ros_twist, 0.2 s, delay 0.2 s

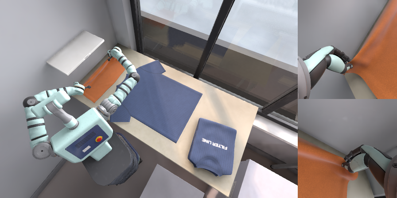R 605 -562 70, 20 6 -98, 98 -9 19, 1, tips 14 36 102, 18 50 105, 4 48 104. L 504 -162 70, 23 6 -97, -97 5 -23, 1, tips 13 -36 103, 17 -50 105, 2 -49 105. Base. Camera -419 -191 1151, 36 -28 -89, -66 -75 -3

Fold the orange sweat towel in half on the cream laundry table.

right_twist: {linear: {x: 0.000, y: 0.001, z: 0.002}, angular: {x: 0.00, y: 0.00, z: 0.00}}
right_gripper: {position: 0.000}
right_thumb: {thumb_x: 0.000, thumb_y: 0.000, thumb_z: 0.000}
right_index: {index_x: 0.000, index_y: 0.000, index_z: 0.000}
right_middle: {middle_x: 0.000, middle_y: 0.000, middle_z: 0.000}
left_twist: {linear: {x: 0.002, y: 0.001, z: -0.001}, angular: {x: 0.00, y: 0.00, z: 0.00}}
left_gripper: {position: 0.000}
left_thumb: {thumb_x: 0.001, thumb_y: -0.006, thumb_z: -0.003}
left_index: {index_x: 0.000, index_y: 0.000, index_z: 0.000}
left_middle: {middle_x: 0.000, middle_y: 0.000, middle_z: 0.000}
cmd_vel: {linear: {x: 0.000, y: 0.000}, angular: {z: 0.00}}
